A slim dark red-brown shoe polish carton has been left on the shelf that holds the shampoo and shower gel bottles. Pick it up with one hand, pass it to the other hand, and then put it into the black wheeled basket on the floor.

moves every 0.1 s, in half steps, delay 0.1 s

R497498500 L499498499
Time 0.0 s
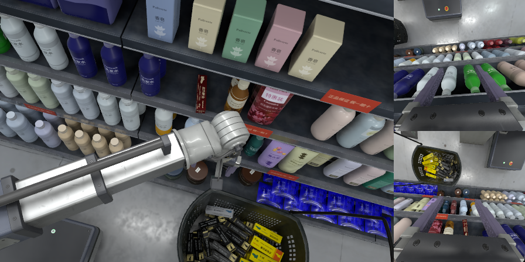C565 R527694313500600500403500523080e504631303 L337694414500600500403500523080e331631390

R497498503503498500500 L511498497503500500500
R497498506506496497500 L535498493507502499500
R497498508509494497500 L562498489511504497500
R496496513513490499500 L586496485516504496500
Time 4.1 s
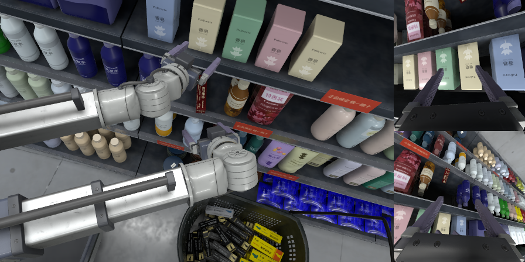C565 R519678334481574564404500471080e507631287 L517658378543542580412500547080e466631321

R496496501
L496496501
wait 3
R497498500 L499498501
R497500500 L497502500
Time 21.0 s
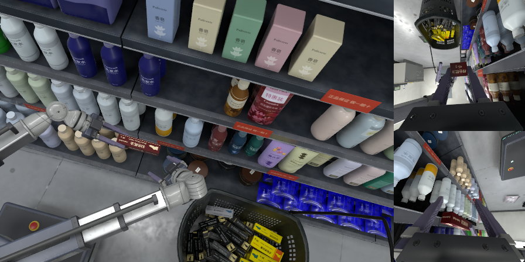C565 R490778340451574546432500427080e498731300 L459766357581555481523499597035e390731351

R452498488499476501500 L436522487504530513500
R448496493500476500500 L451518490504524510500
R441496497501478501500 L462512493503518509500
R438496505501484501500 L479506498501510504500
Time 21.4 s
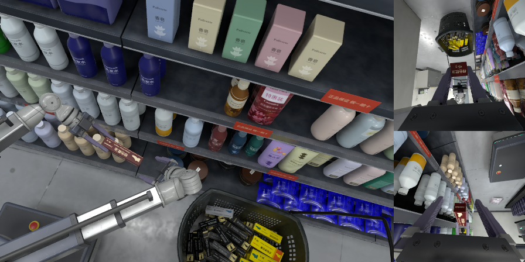C565 R479778337443574536447500415080e492731304 L445771354570563465545500589035e384731357

R441496514501490501500 L492500500
R449496520501494501500
R459496518
R470496515
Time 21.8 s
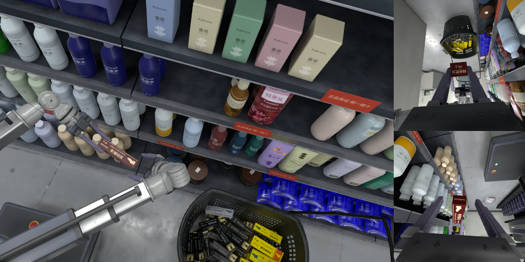C565 R468778340440573532453500412080e483731308 L444771353568564464548500588035e384731358

R477496511
hold
hold
hold
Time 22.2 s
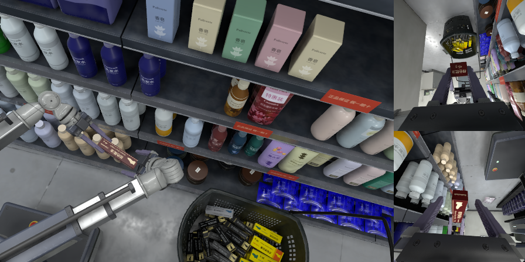C565 R465777342440573532453500412080e481731309 L444771354568564464547500588035e384731358

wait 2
R499498501500500500460
R499498501500500500460
R497498500500500500460
L497498500
hold
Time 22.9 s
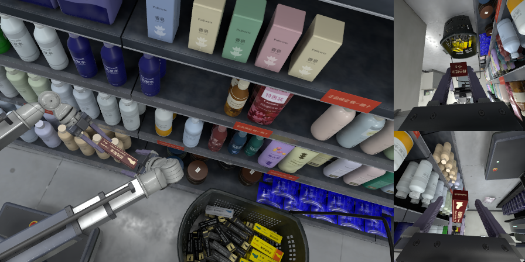C565 R465777342440573532453500412080e481731309 L444771354568564464547500588035e384731358

R500498500500500500461
hold
hold
hold
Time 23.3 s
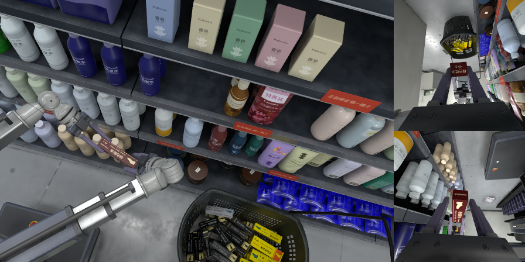C565 R465777342440573532453500412046e481731309 L444772354568564464547500588035e384731358

hold
R497498500500500500497
L500498500499500499497
L500498500500500500497
hold
L499498499500500500497
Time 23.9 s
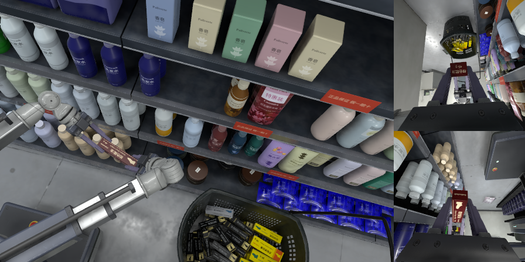C565 R465777342440573532453500412035e481731309 L443772354568564464547500588035e384731358

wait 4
R499498501500500500497 L500498500500500500540
L500498500500500500540
L500498500500500500540
L499498499500500500540
L497498500500500500537
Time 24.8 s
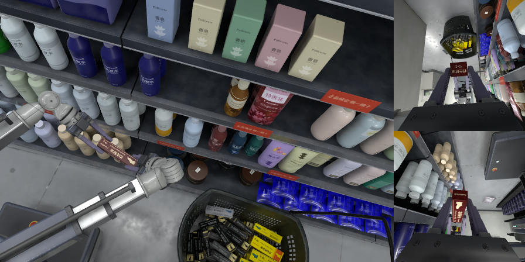C565 R465777342440573532453500412035e481731309 L444772353568564464547500588048e384731358

hold
hold
hold
hold
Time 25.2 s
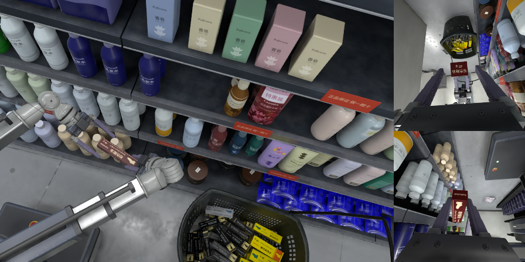C565 R465777342440573532453500412035e481731309 L444772353568564464547500588080e384731358

hold
R509498494 L491498506
R524502487499502499500 L476498513
R548506478497508494500 L459498521
R571512469494518491500 L446498525
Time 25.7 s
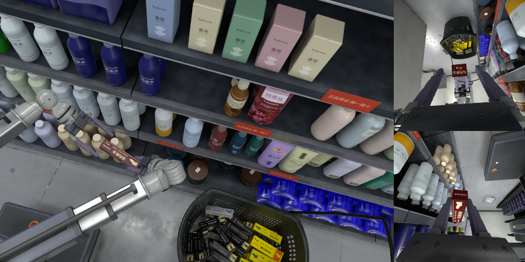C565 R468778340441574532452500412035e483731308 L441772355568564464547500588080e383731359

R592514465493534490500 L446498528
R603516468492550489500 L455498522
R608516472492562489500 L472498514
R608516475490566490500 L486498506
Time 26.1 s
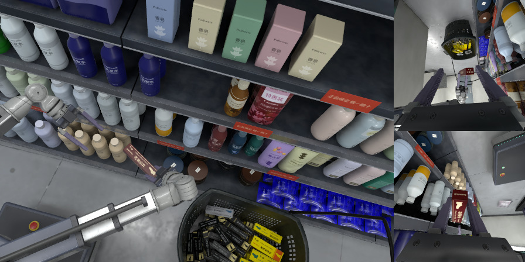C565 R487781334456579542430500429035e491731299 L431771360568564464547500588080e374731363

R606514474490566493500 L496498501
R606514474489566494500
R606514471489568494500
R605512472487568496500
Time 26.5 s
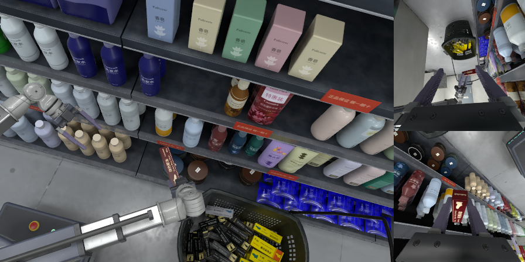C565 R512785327485585550404499473035e497731288 L430771361568564464547500588080e373731363

R605512469487568499500
R605512469487566499500
R603510468486566500500
R602510467487566501500
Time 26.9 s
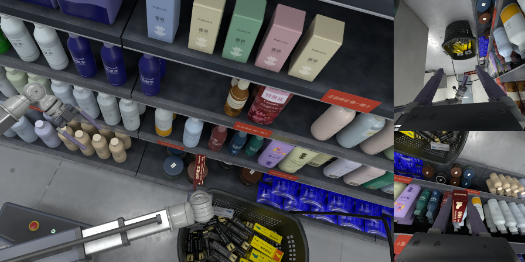C565 R531787322506589545401499515035e502731286 L430771361568564464547500588080e373731363

R601508465489566503500
R601508465489568506500
R601508465489568506500
R598508465490566507500
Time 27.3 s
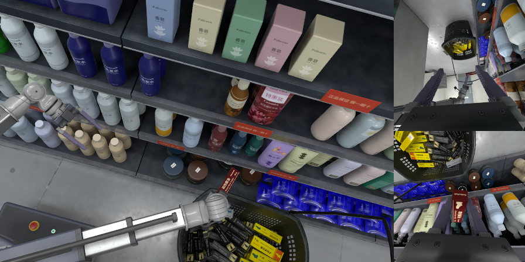C565 R552790314521593531419499558035e513731288 L430771361568564464547500588080e373731363

R595506465491566508500
R595506465493566510500
R596506467493568510500
R595504465494568511500
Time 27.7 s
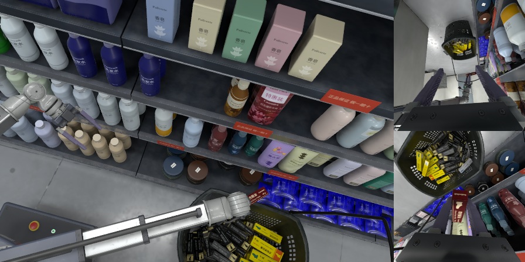C565 R572792307525596514453499588035e529731291 L430772361568564464547500588080e373731363

R594504467497566511500
R592502465497566511500
R589502468499564510500
R579500472501558510500
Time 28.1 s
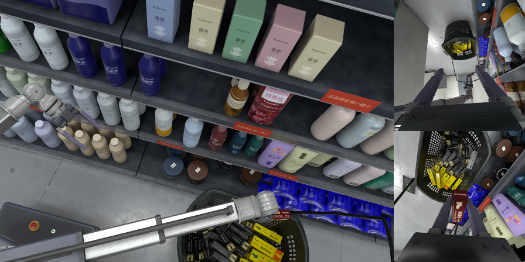C565 R593793299519598499504500600035e557731293 L430772361568564464547500588080e373731363

R564500479501546510500
R548498483501536507500
R530498490500524503500
R514496494
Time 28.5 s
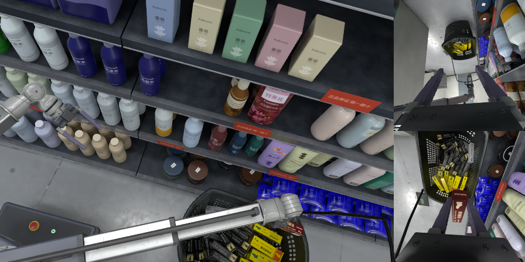C565 R603794296513599496529500596035e569731293 L430772361568564464547500588080e373731363

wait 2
R497496500
hold
R499500501 L499502501
R499506501 L499508501
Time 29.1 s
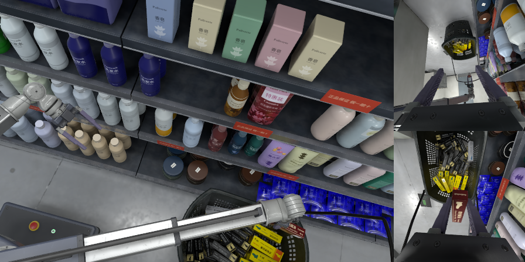C565 R604794295513599496531500595035e572731292 L430772361568564464547500588080e373731363

R499512501e500518500 L497514500e500518500
R497520500e501524499 L499520499e500524500
R499526499e501532499 L499528499e500532500
R499534499e501538499 L500536500e501538501
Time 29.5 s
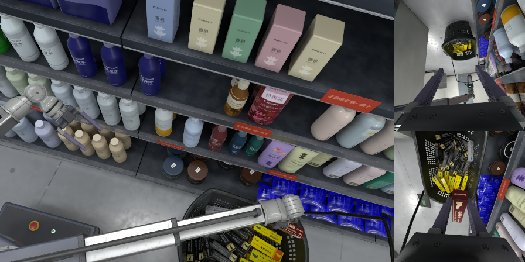C565 R604798295513599496531500595035e571736292 L430775361568564464547500588080e373736363

R500540500e503542500 L499542501e501542501
R499546501e503546500 L497548500e503546500
R499552501e504548499 L497554500e504548499
R497556500e504548499 L497556500e504548499
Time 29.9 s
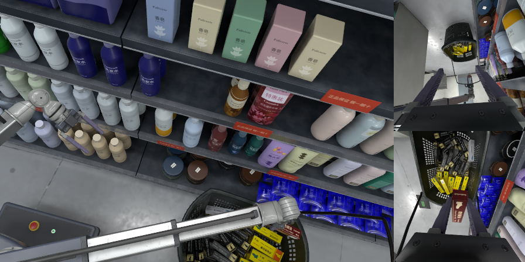C565 R604805295513599496531500595035e572743292 L430783361568564464547500588080e373743363

R499558499e504546499 L499556501e504546499
R499554499e501548499 L500552500e503548500
R499556501e501548499 L500550500e503548500
R499558501e503548500 L497552500e501548499
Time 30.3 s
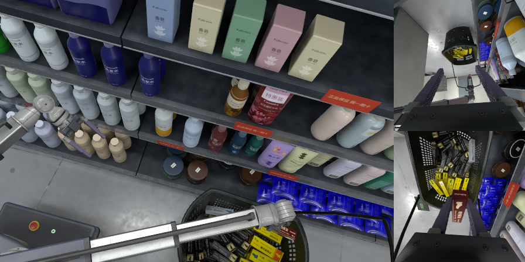C565 R604815295512599496531500595035e572753292 L430794361567565464547500588080e373753363

R499556501e503548500 L497552500e500548500
R499556499e501548499 L497552500e500548500
R499556499e501548499 L500550500e503548500
R500556500e501548499 L500550500e503548500
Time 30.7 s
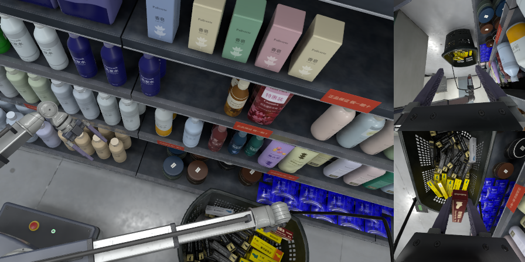C565 R604825295512599496531500595035e572763292 L430804361567565464547500588080e373763363

R499556501e503546500 L499552499e503546500
R499556501e501548499 L497552500e501548499
R497558500e501548499 L497554500e501548501
R500554500e501546499 L499550501e501546501
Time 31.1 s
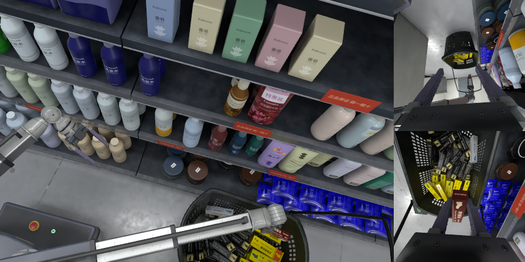C565 R604837295512599496531500595035e572775292 L430815361567565464547500588080e373775363

R500556500e501548499 L500550500e501548501
R500556500e501548499 L499552501e501548501
R497556500e501548499 L497552500e501548499
R497556500e501546499 L497552500e501546499
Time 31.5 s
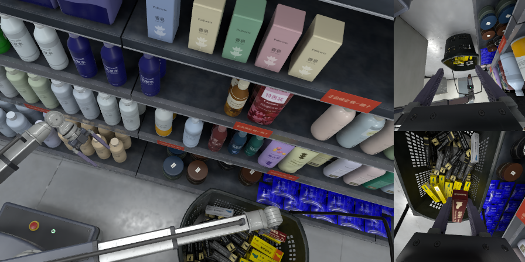C565 R604845295512599496531500595035e572783292 L430824361567565464547500588080e373783363

R497558500e501548499 L499552499e501548499
R500554500e501548499 L500550500e501548501
R500558500e503548500 L500552500e503548500
R500556500e503548500 L499552501e503548500
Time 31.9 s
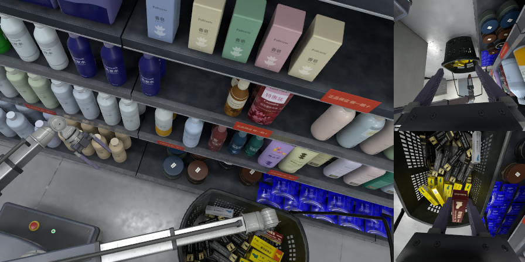C565 R604857295512599496531500595035e572795292 L430835361567565464547500588080e373795363

R499556501e501548499 L497552500e500548500
R499558501e501548499 L497552500e501548499
R500554500e501546499 L500550500e500546500
R499556499e501548499 L500550500e503548500
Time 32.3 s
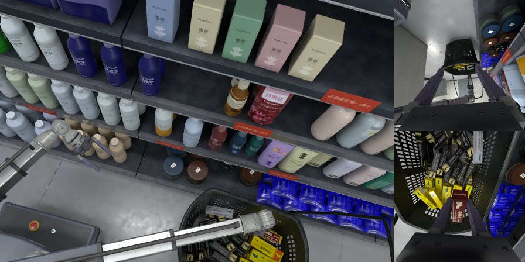C565 R604865295512599496531500595035e572803292 L430844361567565464547500588080e373803363

R499556499e501548499 L500550500e501548501
R499556501e501548499 L499552499e500548500
R500554500e503546500 L497550500e500546500
R500556500e501546499 L499552501e500546500
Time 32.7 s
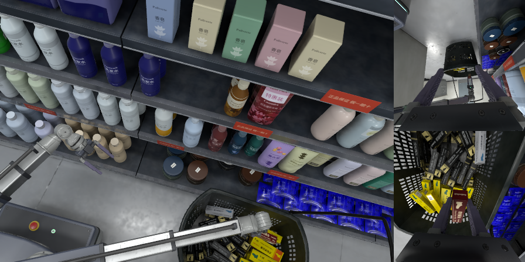C565 R604875295512599496531500595035e572813292 L430854361567565464547500588080e373813363

R500556500e501548499 L499552501e501548501
R499554501e500548500 L500550500e503548500
R497550500e497548500 L499544499e499548501
R499542499e497546500 L500538500e496546501
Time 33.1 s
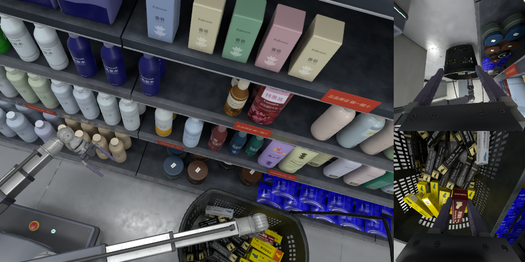C565 R604885295512599496531500595035e572823292 L430864361567565464547500588080e373823363

R500532500e499538499 L499530501e497538503
R500520500e500524500 L500520500e500524500
R499508501e500514500 L499510499e500514500
R500502500e500508500 L499504499e500508500
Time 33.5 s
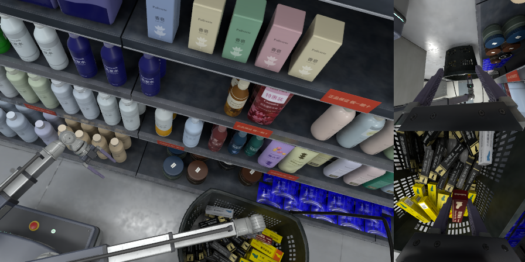C565 R604893295513599496531500595035e572831292 L430871361568564464547500588080e373831364

R500498500e500502500 Le500502500
Re501500499
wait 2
R499500501 L500500500
R499508501e500514500 L500510500e500514500
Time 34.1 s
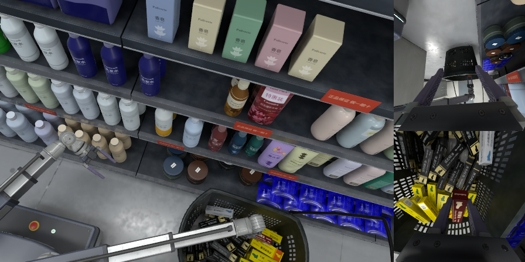C565 R604894295513599496531500595035e572831292 L430871361568564464547500588080e373831363

R500524500e500528500 L500526500e500528500
R499540499e501540499 L499542501e501540499
R499554499e503548497 L499554501e504548499
R500558500e504548499 L499558499e504548499
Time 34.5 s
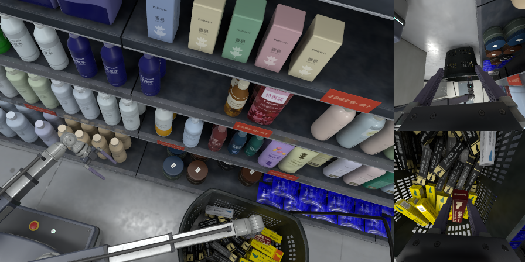C565 R604899295513599496531500595035e572836292 L430876361568564464547500588080e373836363

R500558500e504548499 L499556499e504548499
R499556501e501546499 L500552500e501546499
R499556501e500546500 L499550501e501546501
R500550500e500546500 L499544501e499546501
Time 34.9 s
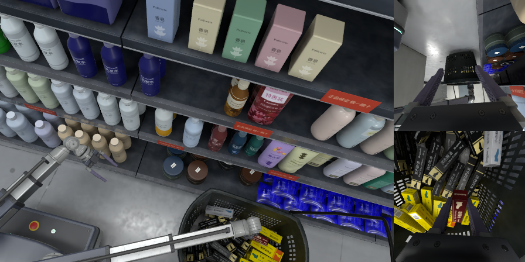C565 R604909295512599496531500595035e572846292 L430887361567565464547500588080e373846363

R500536500e497542500 L499532501e496542501
L500514500
hold
hold
